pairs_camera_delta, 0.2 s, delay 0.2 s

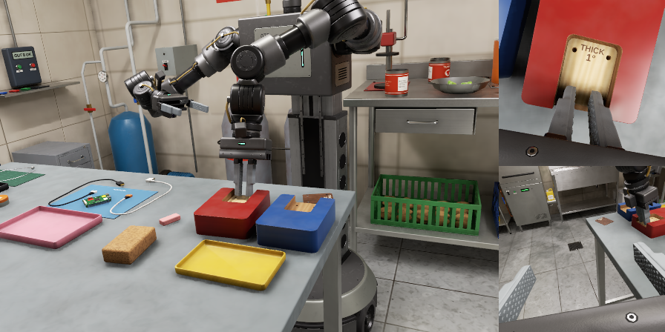R -178 -173 1267, 80 31 -52, -59 19 -79, 110. L -12 57 932, -4 100 0, -93 -4 36, 16. Camera 389, -8 -95 -31

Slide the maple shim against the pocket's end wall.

R: position x=+0 y=+0 z=+0 | L: position x=-2 y=-35 z=-9 rotation rx=-0.9 ry=+0.0 rz=+0.3 grip=+40
